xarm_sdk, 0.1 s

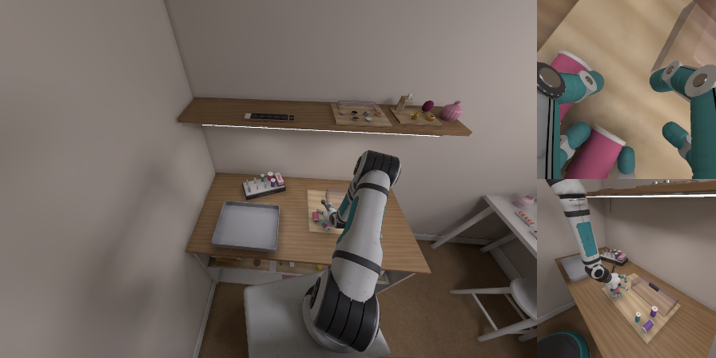R 545 -294 855, 59 -18 -79, -51 -84 -19, 74, tips 0 -45 146, 44 -14 147, 26 36 147, -27 37 146, -43 -14 147. Base. Camera 21 169 1823, 67 -13 -73, -19 -98 0
arm.set_servo_cartesian([545.2, -293.7, 854.8, -166.4, -35.6, -39.6])
arm.set_gripper_position(399)
arm.move_thumb(0.0, -45.2, 146.5)
arm.move_index(43.9, -14.1, 146.9)
arm.move_middle(26.2, 36.2, 146.6)
arm.move_ring(-26.8, 36.5, 146.4)
arm.move_little(-42.9, -13.7, 146.9)
base.move(0.0, 0.0, 0.0)

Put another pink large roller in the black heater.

arm.set_servo_cartesian([543.3, -292.5, 852.8, -166.4, -35.5, -39.6])
arm.set_gripper_position(382)
arm.move_thumb(0.0, -44.2, 146.5)
arm.move_index(42.9, -14.1, 146.9)
arm.move_middle(25.2, 35.2, 146.6)
arm.move_ring(-25.8, 36.5, 146.4)
arm.move_little(-40.9, -13.7, 146.9)
